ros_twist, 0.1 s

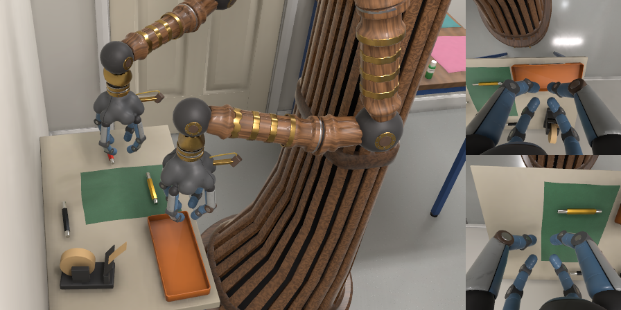R 503 -94 103, 0 0 -100, 67 74 0, 45, tips 0 -32 179, 33 0 179, 0 33 179, -33 0 179. L 381 233 163, -1 0 -100, -71 71 0, 29, tips 0 24 179, 24 0 179, 0 -24 179, -25 0 179. Base. Camera 613 1172 1213, -25 -70 -67, -96 25 10

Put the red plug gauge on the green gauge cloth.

right_twist: {linear: {x: 0.132, y: -0.174, z: 0.055}, angular: {x: 0.01, y: 0.01, z: 0.16}}
right_gripper: {position: 0.046}
right_thumb: {thumb_x: 0.000, thumb_y: 0.000, thumb_z: 0.000}
right_index: {index_x: 0.000, index_y: 0.000, index_z: 0.000}
right_middle: {middle_x: 0.000, middle_y: 0.000, middle_z: 0.000}
right_ring: {ring_x: 0.000, ring_y: 0.000, ring_z: 0.000}
left_twist: {linear: {x: 0.000, y: 0.000, z: 0.000}, angular: {x: 0.00, y: 0.00, z: 0.00}}
left_gripper: {position: 0.030}
left_thumb: {thumb_x: 0.000, thumb_y: 0.000, thumb_z: 0.000}
left_index: {index_x: 0.000, index_y: 0.000, index_z: 0.000}
left_middle: {middle_x: 0.000, middle_y: 0.000, middle_z: 0.000}
left_ring: {ring_x: 0.000, ring_y: 0.000, ring_z: 0.000}
cmd_vel: {linear: {x: 0.000, y: 0.000}, angular: {z: 0.00}}
